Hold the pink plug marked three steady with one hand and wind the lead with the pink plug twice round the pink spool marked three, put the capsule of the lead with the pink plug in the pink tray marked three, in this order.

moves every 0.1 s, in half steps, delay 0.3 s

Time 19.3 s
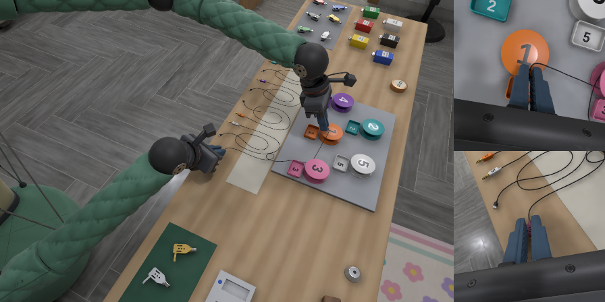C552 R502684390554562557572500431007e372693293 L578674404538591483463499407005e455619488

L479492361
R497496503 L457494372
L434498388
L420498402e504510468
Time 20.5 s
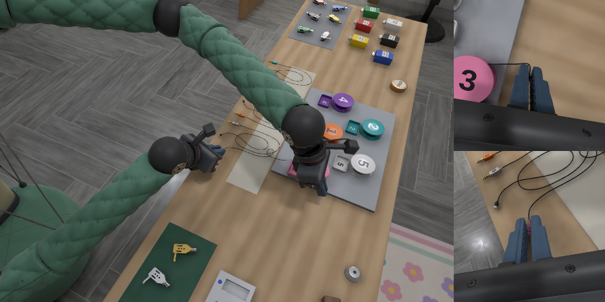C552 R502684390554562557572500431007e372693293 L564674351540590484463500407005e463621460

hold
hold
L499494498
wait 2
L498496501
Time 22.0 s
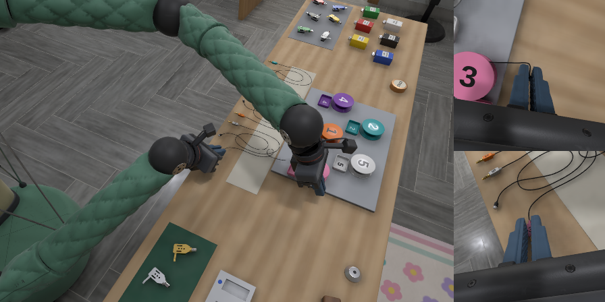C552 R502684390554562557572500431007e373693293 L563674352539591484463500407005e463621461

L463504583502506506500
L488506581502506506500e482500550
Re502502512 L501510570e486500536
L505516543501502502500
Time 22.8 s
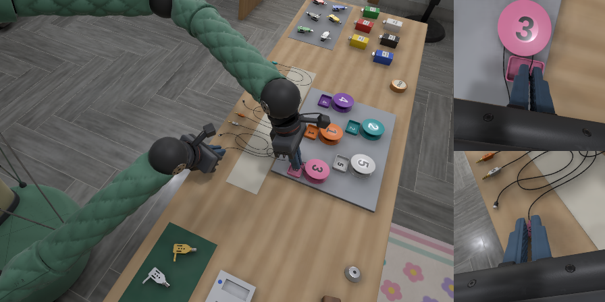C552 R502684390554562557572500431007e372693294 L552678374534593483457500410005e456620483

hold
R498496501
L497496500
L497496500
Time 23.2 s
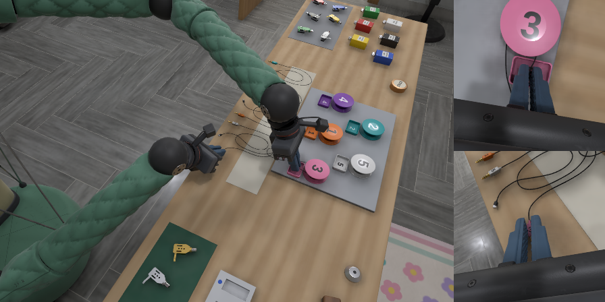C552 R502684389554562557572500431007e372693294 L552682375534593484457500410005e456622484

L497498500
L499498498500500500510
L497498500500500500508
hold
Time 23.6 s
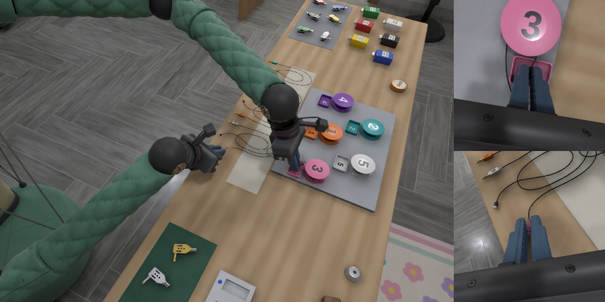C552 R502684390554562557572500431007e372693294 L552682375534593484457500410005e456622484

hold
hold
L499486498
R496496498500500500513 L499476498
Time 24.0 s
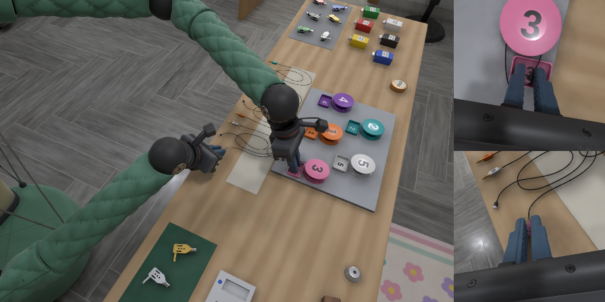C552 R502684390554562557572500431007e372693294 L552682375534593484457500410013e456622483

L494460500
L491452502
L484446506
R499494498 L475446511
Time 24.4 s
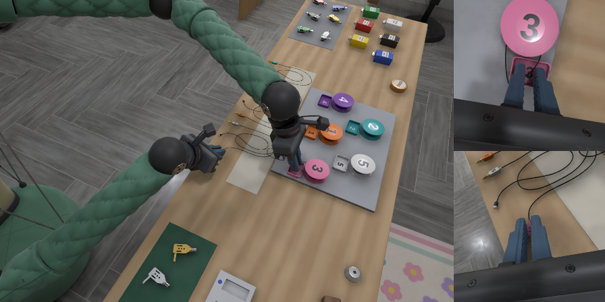C552 R502684390554562557572500431017e372693294 L552679374534593483456500410013e456622483

R499486498 L468440514
R497474500 L463436515
R492458494 L460436518e492478522
R486446486 L460440518
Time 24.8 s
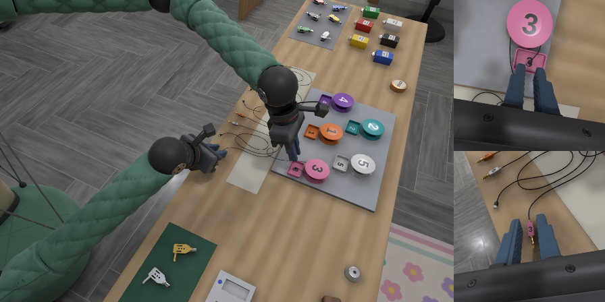C552 R502683389554562557572500431020e372693294 L549669376534593484457500410013e455618487

R478438477 L470452515
R471436472 L480470507
R467432467 L490484503
R469436469e502490480
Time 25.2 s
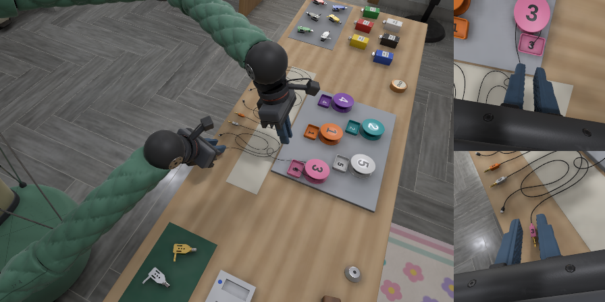C552 R500675388554562557572500431020e374691292 L542657380534592483457500410013e453613494

R477450475
R483470486500500500500
R491482492
hold
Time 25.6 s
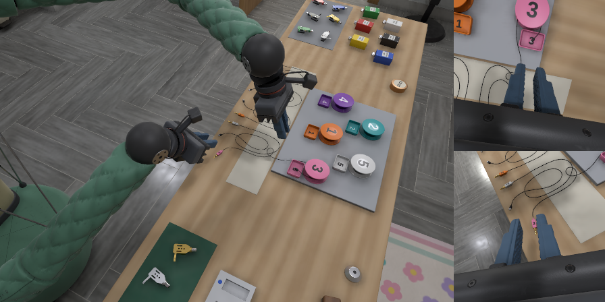C552 R494663382554562557572500431020e374689286 L540655381534593484457500410013e452612495

hold
R497496500
hold
hold
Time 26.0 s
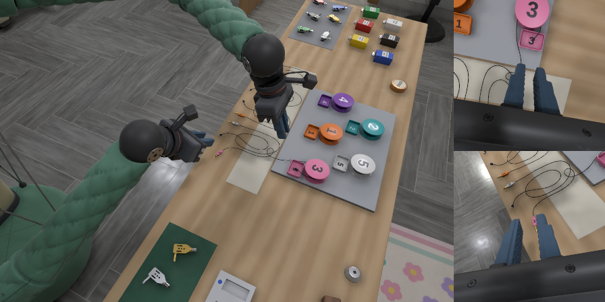C552 R493660380555562557572500431020e374688285 L540655381534593484457500410013e452612495

hold
hold
hold
hold
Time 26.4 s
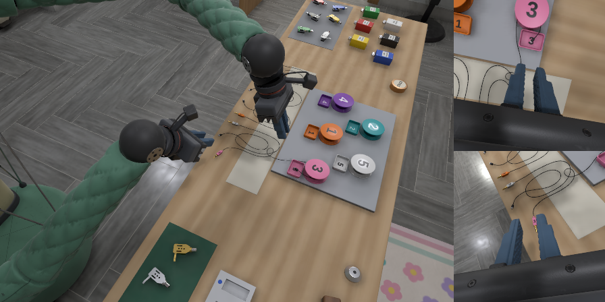C552 R493660380555562557572500431020e374688285 L540655381534593484456500410013e452612495

hold
hold
hold
hold
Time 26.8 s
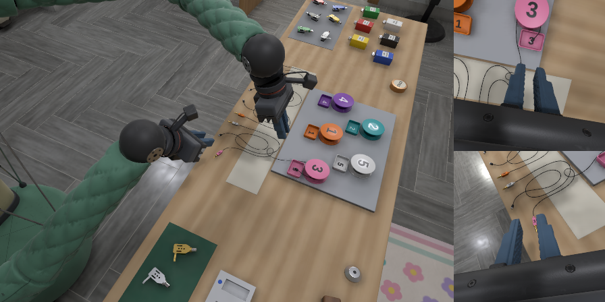C552 R493660380555562557572500431020e374688285 L540655381534593484456500410013e452612495

hold
hold
hold
hold
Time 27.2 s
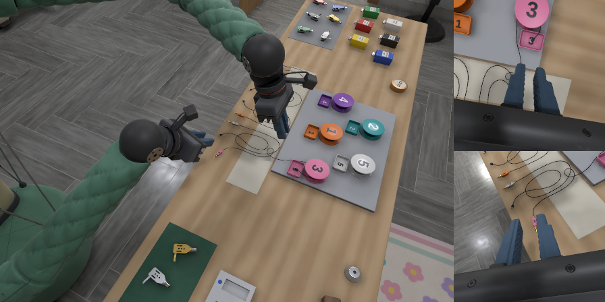C552 R493660380555562557572500431020e374688285 L540655381534593484456500410013e452612495

done
